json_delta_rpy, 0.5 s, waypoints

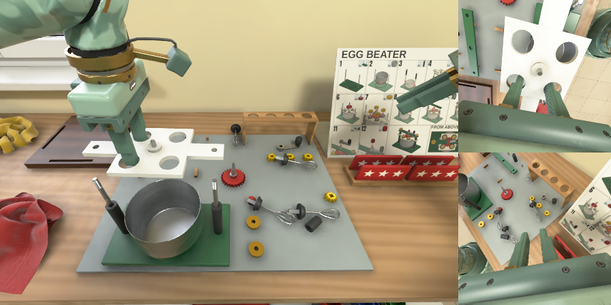R 540 -320 1089, 30 54 -78, 87 -50 -1, 20. L 452 149 1057, 2 3 -100, -100 3 -2, 37. Base. Head 0 42. Camera 193 0 1280, 74 0 -67, 0 -100 0

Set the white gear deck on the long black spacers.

{"right": {"position": {"x": 0.3, "y": 0.1, "z": 0.0}}, "left": {"position": {"x": -36.4, "y": -1.0, "z": -25.4}, "rotation": {"roll": -0.7, "pitch": 0.5, "yaw": 0.5}, "grip": 0.25}, "base": {"forward": 0.0, "left": 0.1, "turn_left": 0.0}}
